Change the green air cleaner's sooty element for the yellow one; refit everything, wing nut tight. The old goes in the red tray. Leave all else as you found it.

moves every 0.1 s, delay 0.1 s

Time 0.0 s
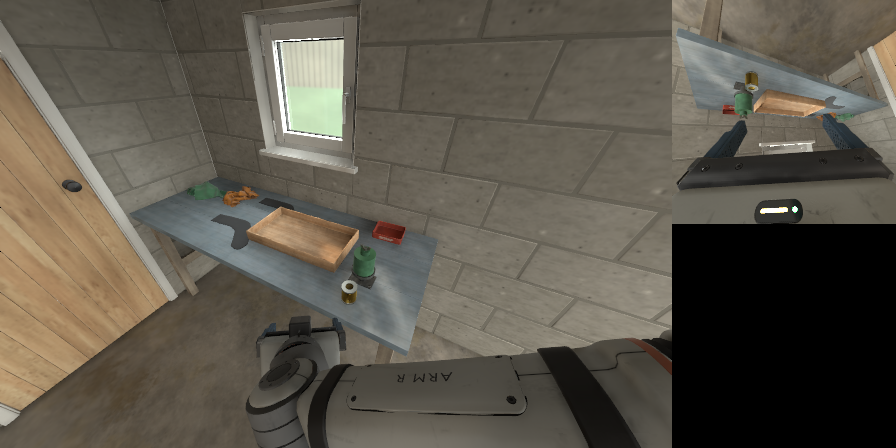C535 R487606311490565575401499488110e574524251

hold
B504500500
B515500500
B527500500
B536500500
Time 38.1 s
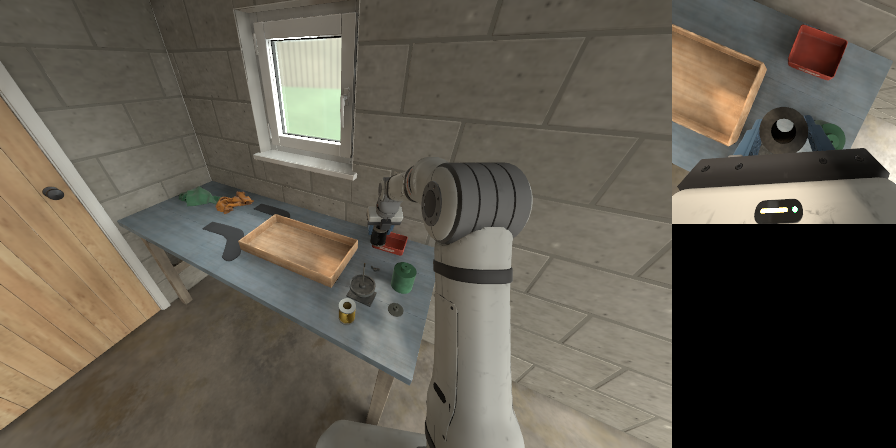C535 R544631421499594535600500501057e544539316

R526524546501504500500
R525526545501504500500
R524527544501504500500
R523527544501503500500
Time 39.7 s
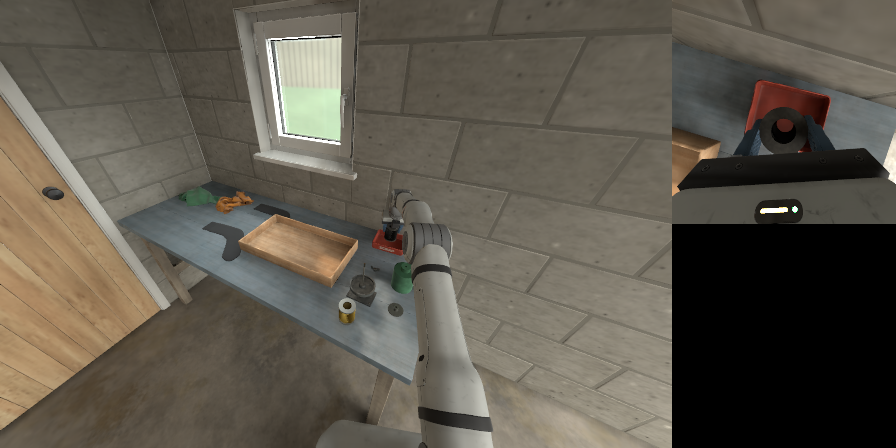C535 R566661462504593535600500490057e554586351

R500523499
R500520499
R499515499
R499510500
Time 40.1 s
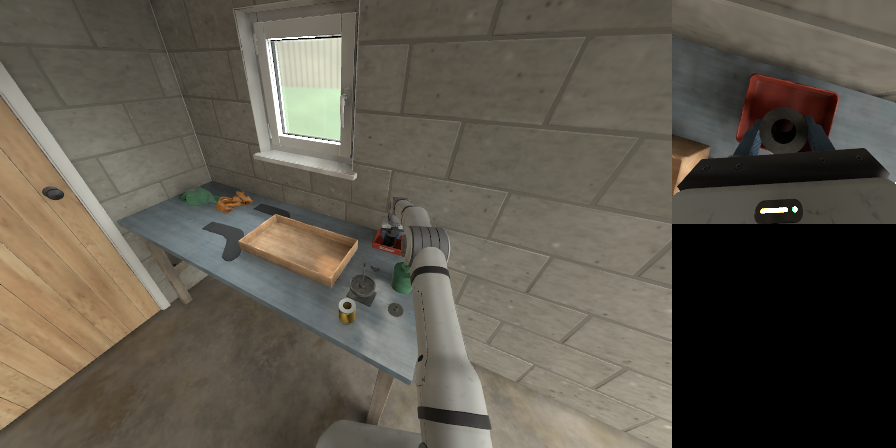C535 R566670462504594535600500490057e554589352

R500505500
hold
hold
hold
R500500500500500500525
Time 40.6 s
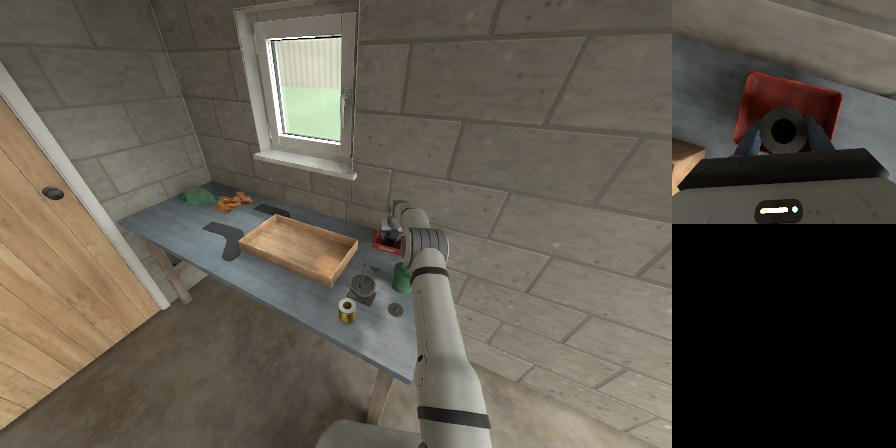C535 R565672462504593535600500490057e554590352

hold
hold
hold
hold
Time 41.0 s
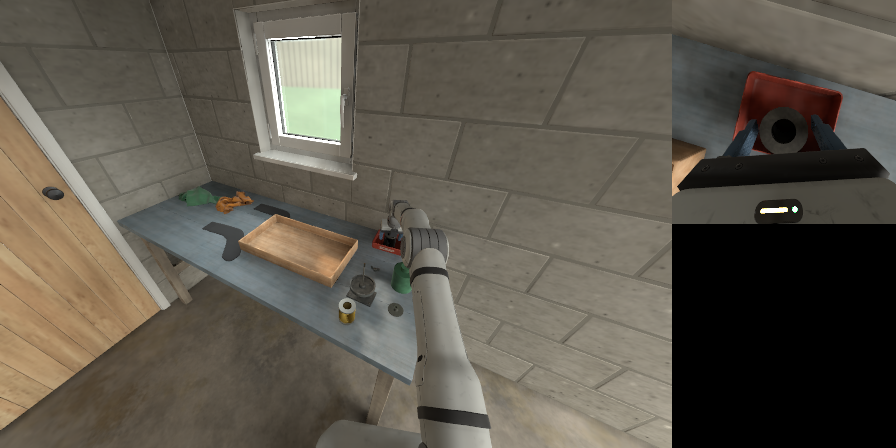C535 R565672462504593535600500490080e554591352

hold
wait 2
R499487495
R498474489
R494463478
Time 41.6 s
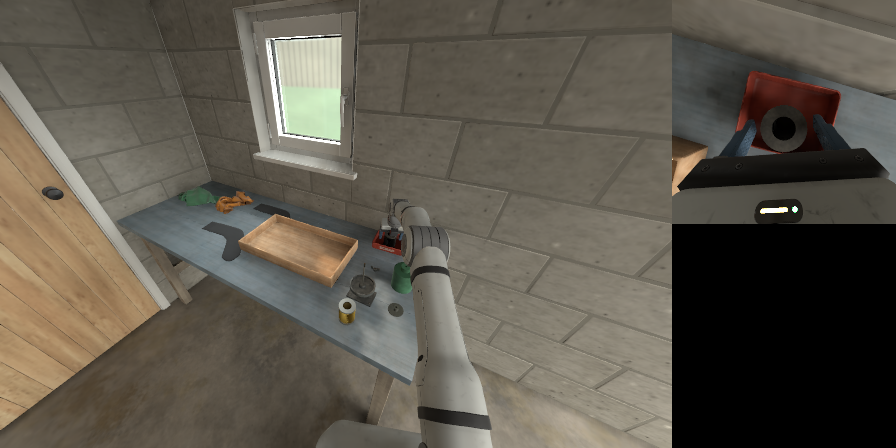C535 R565667460504593535600500490082e554585350

R489462469499499501500
R484465461498498501500
R482470456498498500500
R480474454499497500500
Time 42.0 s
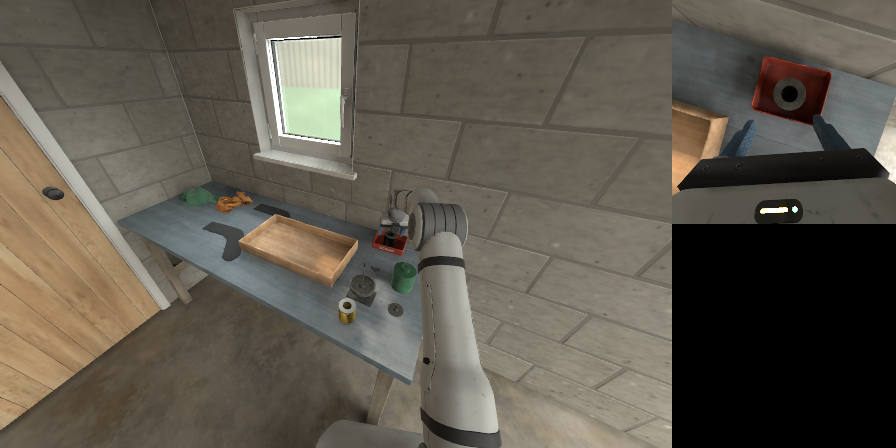C535 R559653444503594534600500492082e551562338

R479476453499497500500
R478479452498497500500
R477482451498497500500
R477484451498496500500
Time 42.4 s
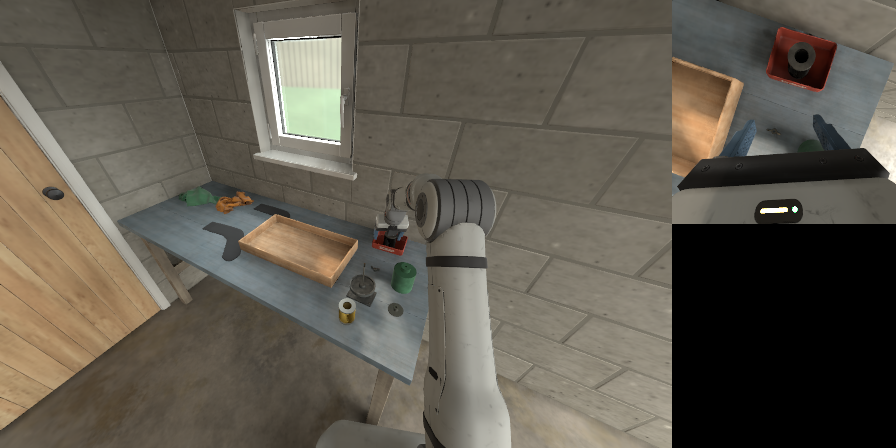C535 R550643424501594534600500497082e547544322

R476485451498496500500
R475487451498496500500
R474489451498495500500
R474491450498494500500
